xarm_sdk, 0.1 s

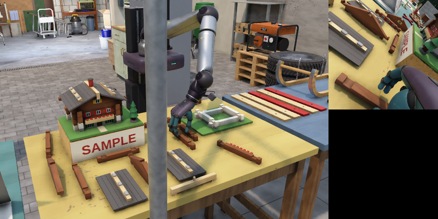R 575 -116 42, 0 0 -100, -3 -100 0, 35, tips 15 21 124, 24 72 126, 7 72 125, -10 41 66, -22 39 60. Base. Camera 1541 -727 616, -81 44 -38, 48 88 0
arm.set_servo_cartesian([574.5, -115.9, 42.1, -180.0, 0.0, -1.7])
arm.set_gripper_position(314)
arm.move_thumb(14.9, 21.4, 124.4)
arm.move_index(24.0, 71.8, 125.5)
arm.move_middle(6.7, 72.0, 125.4)
arm.move_ring(-10.0, 40.7, 66.2)
arm.move_little(-21.6, 38.8, 59.7)
base.move(0.0, 0.0, 0.0)

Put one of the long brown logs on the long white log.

arm.set_servo_cartesian([574.1, -115.4, 29.5, -180.0, 0.0, -1.7])
arm.set_gripper_position(229)
arm.move_thumb(14.9, 25.8, 124.4)
arm.move_index(24.0, 66.7, 125.5)
arm.move_middle(6.7, 67.7, 125.4)
arm.move_ring(-10.0, 40.8, 66.4)
arm.move_little(-21.4, 38.8, 59.5)
